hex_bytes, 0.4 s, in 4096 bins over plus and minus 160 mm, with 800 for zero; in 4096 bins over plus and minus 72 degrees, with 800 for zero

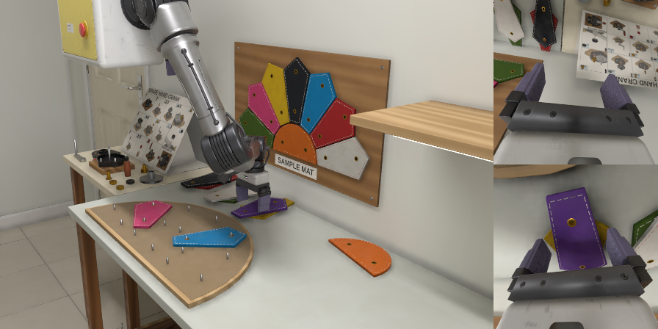R 19 601 1482, 0 100 0, -61 0 79, 94. L -240 262 1855, 0 100 0, -59 0 81, 94. Base. Camera 639, 0 31 95, 100 0 0

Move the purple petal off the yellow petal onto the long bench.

8008008B0800800800000800800800800800800000800800800
